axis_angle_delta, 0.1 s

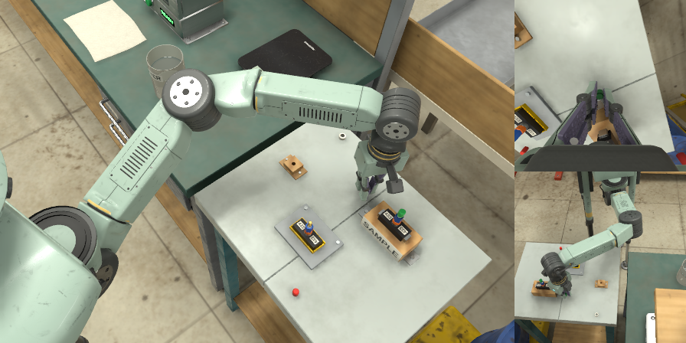R 717 -332 39, 0 0 -100, 74 -67 0, 9. Base. Camera 181 -420 884, 43 30 -85, 59 -81 1

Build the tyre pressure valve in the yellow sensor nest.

position: -3.3 1.0 3.4; rotation: 0.00 0.00 1.00 15.5; gripper: 0.0
base: 0.0 0.0 0.0
